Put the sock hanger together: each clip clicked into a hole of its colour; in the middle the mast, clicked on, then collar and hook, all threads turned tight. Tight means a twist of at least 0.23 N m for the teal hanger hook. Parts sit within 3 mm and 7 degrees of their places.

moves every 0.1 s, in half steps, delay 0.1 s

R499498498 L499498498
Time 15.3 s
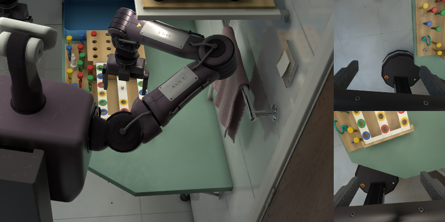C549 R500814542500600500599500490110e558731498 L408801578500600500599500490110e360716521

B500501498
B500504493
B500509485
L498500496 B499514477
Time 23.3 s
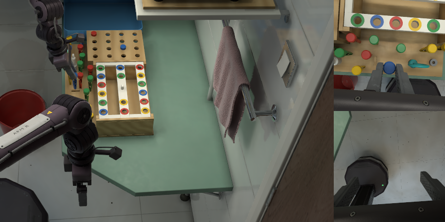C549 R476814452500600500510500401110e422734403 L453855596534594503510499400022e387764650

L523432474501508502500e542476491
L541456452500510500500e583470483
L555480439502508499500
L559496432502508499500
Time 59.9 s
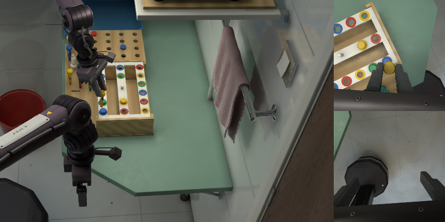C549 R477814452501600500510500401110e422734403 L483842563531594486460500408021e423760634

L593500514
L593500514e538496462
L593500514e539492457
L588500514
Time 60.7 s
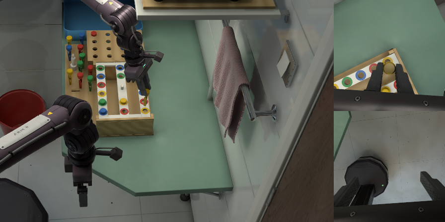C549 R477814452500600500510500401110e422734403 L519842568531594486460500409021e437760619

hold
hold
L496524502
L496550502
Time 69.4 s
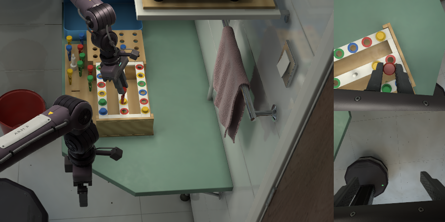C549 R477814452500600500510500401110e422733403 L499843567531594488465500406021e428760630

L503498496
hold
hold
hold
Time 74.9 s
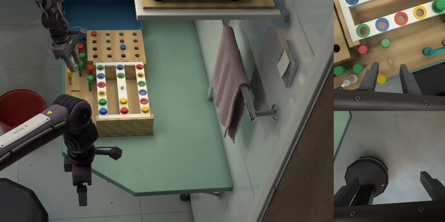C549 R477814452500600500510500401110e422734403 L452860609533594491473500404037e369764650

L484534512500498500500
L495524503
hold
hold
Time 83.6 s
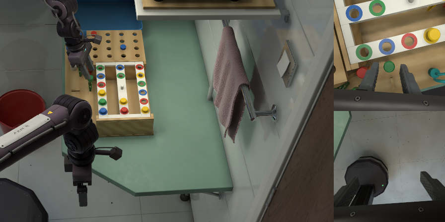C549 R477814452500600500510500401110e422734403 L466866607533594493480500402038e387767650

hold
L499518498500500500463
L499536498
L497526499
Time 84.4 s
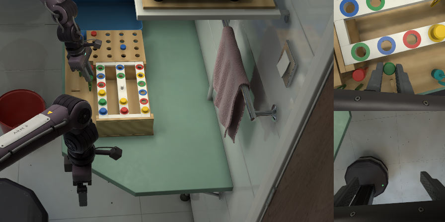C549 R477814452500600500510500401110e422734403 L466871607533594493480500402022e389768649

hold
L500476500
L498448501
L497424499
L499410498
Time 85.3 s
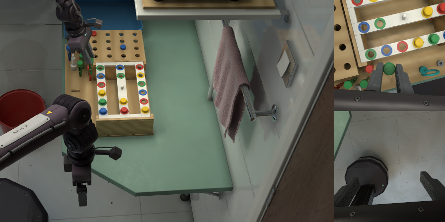C549 R476814452500600500510500401110e422733403 L468846607534594493480500402021e383763650

L593488487
L597496485
L595500486
L593500487
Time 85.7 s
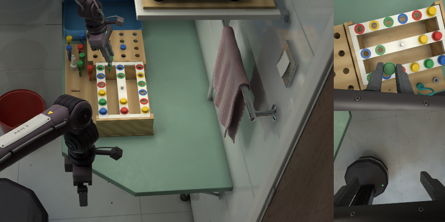C549 R477814452500600500510500401110e422734403 L488842604533594493480499402021e402761646

L592498488
L587498488e575498453
L570500489e560492458
L548498493e544498466
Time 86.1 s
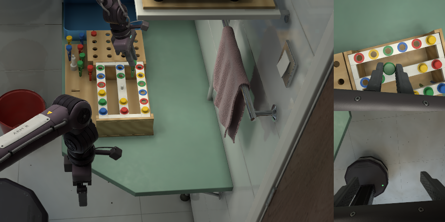C549 R477814452501600500510500401110e422734403 L508842602533594493480499402021e419762637

L521498497
hold
hold
hold
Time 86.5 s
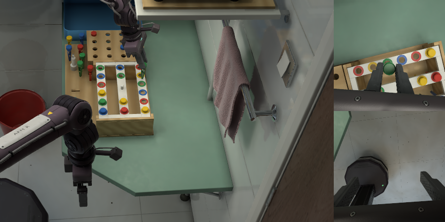C549 R477814452500600500510500401110e422734403 L515842600533594493480500402021e424761633

L497522504
L495548504
L497566504502500499500
L498572501
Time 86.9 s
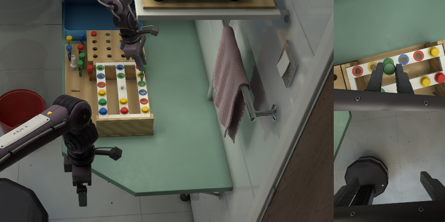C549 R477814452500600500510500401110e422734403 L515848601533594493480500402021e424764633

L496568500
L497554499
L498540501e512514488
L497530499
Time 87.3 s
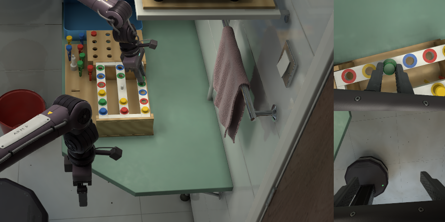C549 R477814452500600500510500401110e422734403 L515863601533594494480501402021e426770631

L496522502
L496514502
L495514503
L495512503
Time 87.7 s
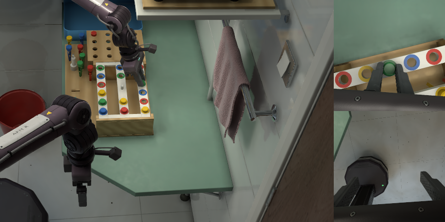C549 R476814452501600500510500401110e422734403 L515866601535594493480500402021e427771630

L495500503
L495490503
L495488503
L495488503
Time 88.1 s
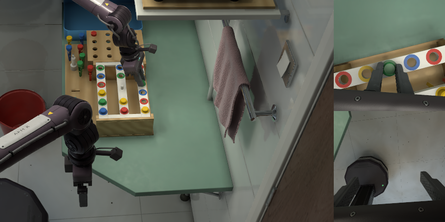C549 R477814452500600500510500401110e422734403 L515866601534594493480500402021e427771630

hold
hold
hold
L496502502498500501516
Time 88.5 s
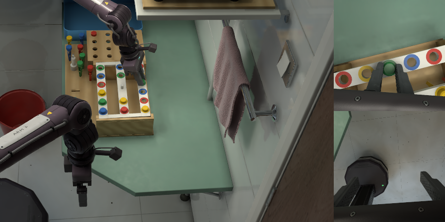C549 R477814452501600500510500401110e422734403 L515865601534594494480501402021e426771631

L496506502
hold
hold
hold
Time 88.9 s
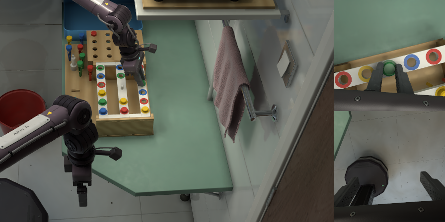C549 R477814452500600500510500401110e422734403 L515866601534594493480500402025e426771631

hold
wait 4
L497498499
hold
hold
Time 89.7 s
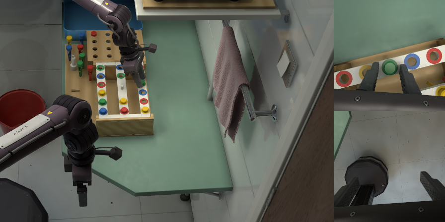C549 R477814452500600500510500401110e422734403 L515866601534594493480500402037e426771631

L494474501
L484454508500498500500
L459460526502494499500
L431480541500492500500
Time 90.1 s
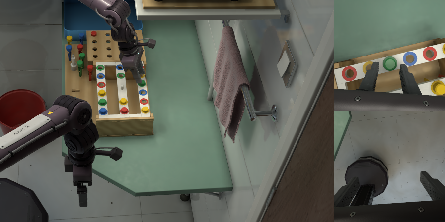C549 R477814452500600500510500401110e422734403 L512860602534594494481500402037e424769633

L420492551500492500500e435490544
L418498552500494500500e429486542
L417500550500494500500
L417500550498492501500
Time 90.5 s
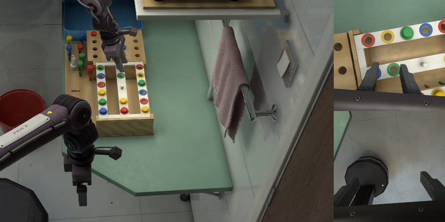C549 R476814452500600500510500401110e422734403 L495859613534594496486501401037e409766643

L419498549500492500500
L419500549501492502500
L419498549501492502500
L417498550500492500500
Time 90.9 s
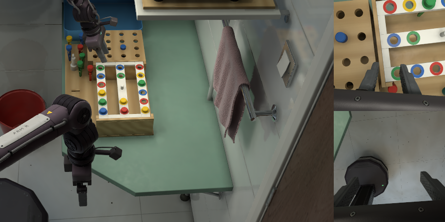C549 R477814452500600500510500401110e422734403 L477859625534594498493500400037e390765649

L417500550500492500500
L417500550500492500500
L419498549500494500500
L418500547500494500500
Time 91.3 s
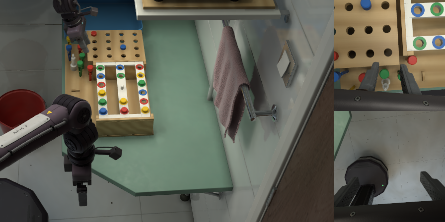C549 R477814452500600500510500401110e422734403 L459859636535594500499501400037e370764650

L420508546500492500500
L427518543500492500500
L454528528500494500500
L479536512500496500500
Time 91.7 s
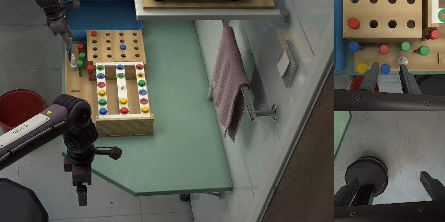C549 R476814452501600500510500401110e422734403 L443861646535594502505501400037e353761647

L495524503
hold
hold
L496498497
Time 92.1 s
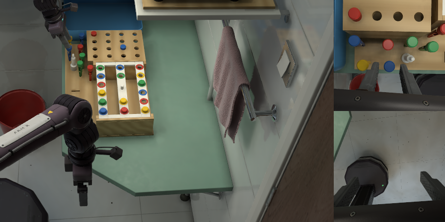C549 R477814452500600500510500401110e422734403 L442866647534594502506500400037e354761647

L497502499500500500463
L499520498
L501534497
L501526497
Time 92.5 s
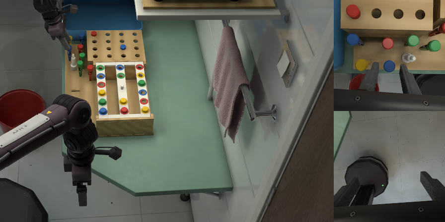C549 R476814452501600500510500401110e422734403 L442869647534594502506500400037e355761648

L497508499
hold
hold
hold
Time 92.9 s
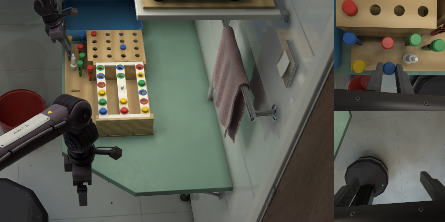C549 R477814452500600500510500401110e422734403 L442871647534594502506500400021e357761648

hold
hold
hold
L499478498
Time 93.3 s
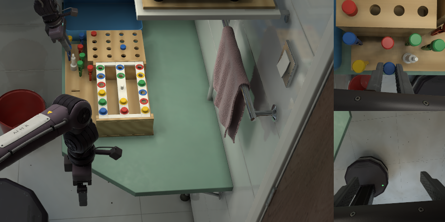C549 R477814452500600500510500401110e422734403 L442871647534594502506500400021e357761648

L499454498
L499430498e468502493
L498416496e466504489
L498410496e473502490
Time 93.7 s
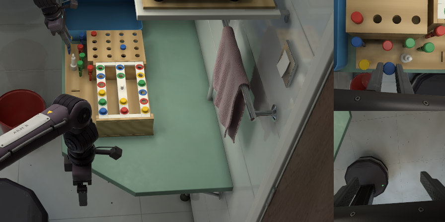C549 R477814452500600500510500401110e422734403 L442860646535594502506500400021e352761647

L504412494499500503500e488502493
L521430475
L540454453
L553478440500500500500
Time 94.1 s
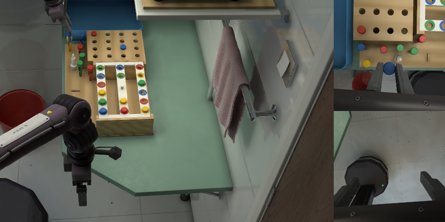C549 R476814452501600500510500401110e422734403 L445843643534594502506500400021e348761645

L559494432
L560500430
L558500431
L556500432
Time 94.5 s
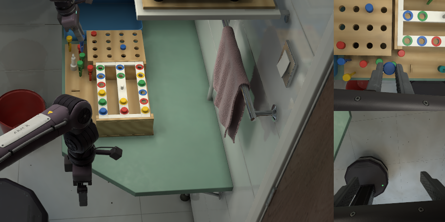C549 R477814452500600500510500401110e422734403 L458842628533594502506500400021e364762650

L556500432
L556500432
L553500435
L541500450
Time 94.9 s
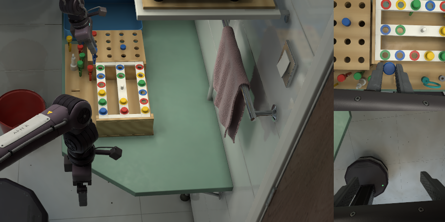C549 R477814452500600500510500401110e422734403 L471842613533594502506500400021e384763650

L525498468e547498491
L510498484e524496495
L502498495e512500497
Le507500497
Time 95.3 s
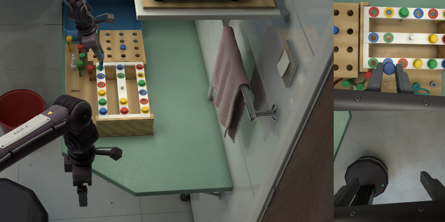C549 R477814452500600500510500401110e422734403 L477842607533594502506500400021e394763648

L498498501
hold
hold
hold
L496524500
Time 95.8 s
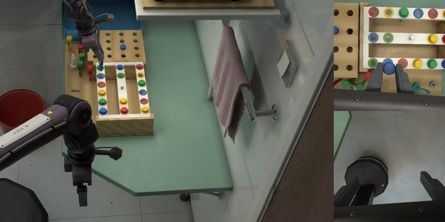C549 R477814452500600500510500401110e422734403 L477842607534594502506500400021e394763648

L496550500501500497500
L496568502
L498572501
L497568499
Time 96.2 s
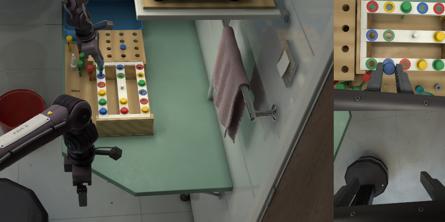C549 R477814452500600500510500401110e422734403 L476852607534594502506500400021e395766648

L497554499
L497540499
L498530501
L497520499
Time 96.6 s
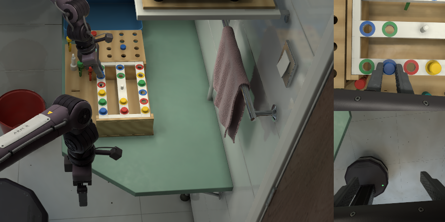C549 R477814452500600500510500401110e422734403 L476865607534594502506500400021e397770647

L497516499
hold
hold
L496502500
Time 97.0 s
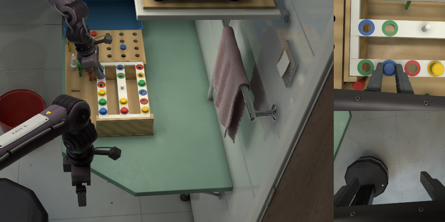C549 R476814452501600500510500401110e422734403 L476866607536593502506500400021e397770647

L496492500
L497488499
Le506492499
L497492499
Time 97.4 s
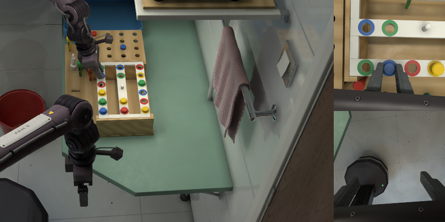C549 R477814452500600500510500401110e422734403 L477866607534594502506500400021e397770647

hold
hold
L497502499500500500516
L497506499
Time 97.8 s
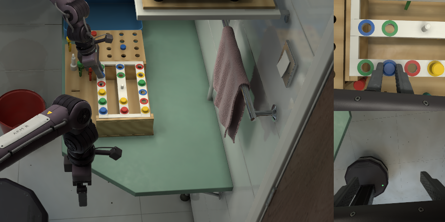C549 R477814452500600500510500401110e422734403 L476865607534594502506500400021e397769647

L497504499
hold
hold
hold
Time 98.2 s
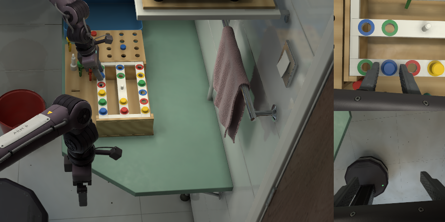C549 R477814452500600500510500401110e422734403 L476866607534594502506500400037e398770647

hold
hold
L496478502
L490460507500496500500
L470462525500484500500
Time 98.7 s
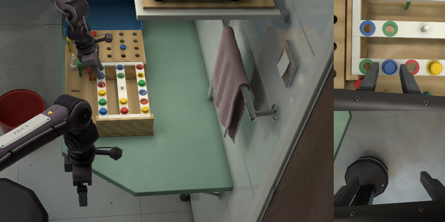C549 R477814452500600500510500401110e422734403 L476863607535594503506500400037e397769647

L448476544498474501500
L437486554498470501500
L432498558500470500500
L435512555500470500500
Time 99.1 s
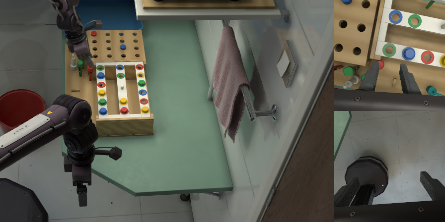C549 R476814452500600500510500401110e422734403 L465859617533594508526500403037e385766650

L443524549500470500500
L465530530500476500500
L485532511500484500500
L496520502
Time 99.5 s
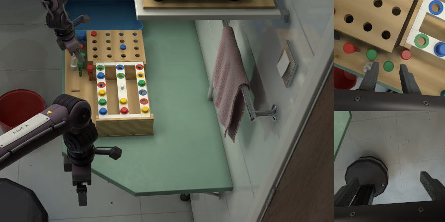C549 R476814452500600500510500401110e422734403 L455864626531594515544499410037e375765651

L499506498
hold
hold
L495518498500500500463
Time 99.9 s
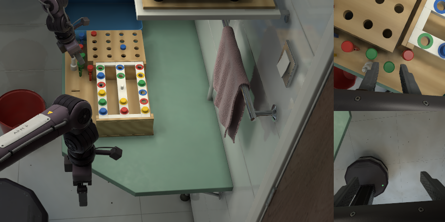C549 R477814452500600500510500401110e422734403 L455866626531594515546499411037e376765651

L496534495
L498524496
hold
hold
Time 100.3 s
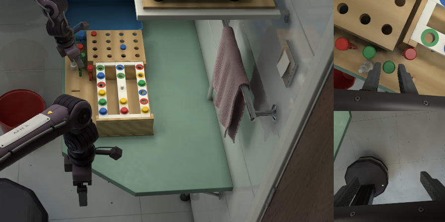C549 R477814452500600500510500401110e422734403 L455871625530594515546500411023e378767651

hold
hold
hold
L498478501
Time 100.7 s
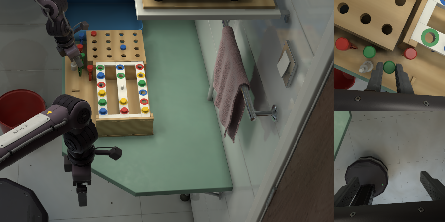C549 R477814452500600500510500401110e422734403 L454871625531594515546499411022e378767651

L498456501
L497432499
L499414498
L499408498501502502500
